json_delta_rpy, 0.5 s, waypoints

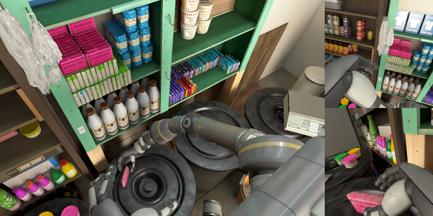R 652 -249 703, -3 82 -57, 100 5 1, 43, tips 13 11 105, 18 66 105, 3 67 105, -10 67 102, -24 63 92. L 448 47 1462, -15 -74 -66, -97 23 -4, 81, tips 13 10 103, 18 -89 104, 3 -89 105, -11 -90 102, -24 -88 86. Camera 405 136 1772, 10 -60 -79, -98 -19 2

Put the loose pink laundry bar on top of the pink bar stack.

{"right": {"position": {"x": -0.6, "y": 19.7, "z": -21.9}, "rotation": {"roll": -0.2, "pitch": -0.2, "yaw": -0.4}, "grip": 0.16, "thumb": {"thumb_x": 0.0, "thumb_y": 14.0, "thumb_z": 0.1}, "index": {"index_x": 0.0, "index_y": -15.3, "index_z": 0.1}, "middle": {"middle_x": 0.0, "middle_y": -16.9, "middle_z": 0.1}, "ring": {"ring_x": 0.0, "ring_y": -14.4, "ring_z": 0.0}, "little": {"little_x": 0.8, "little_y": -11.8, "little_z": 0.0}}, "left": {"position": {"x": -0.6, "y": 0.0, "z": 0.4}}}
